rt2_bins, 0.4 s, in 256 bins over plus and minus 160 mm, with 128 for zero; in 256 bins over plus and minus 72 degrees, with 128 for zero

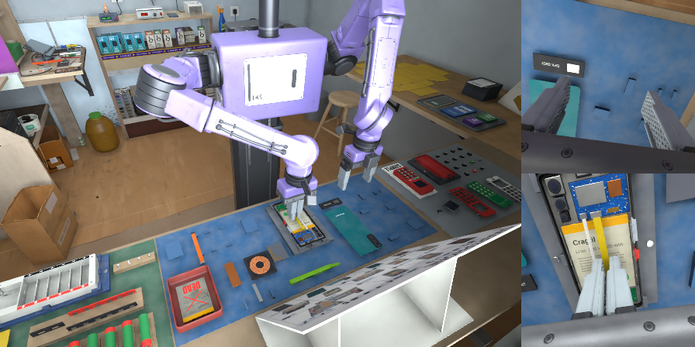R 450 -47 32, 0 0 -100, 13 -99 0, 6. L 413 159 73, 0 -1 -100, -12 99 -1, 82. Base. Camera 954 -294 618, -75 22 -62, 28 96 0

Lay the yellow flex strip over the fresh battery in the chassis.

0 128 128 128 128 128 128 222 128 128 128 128 128 128 33 128 128 128
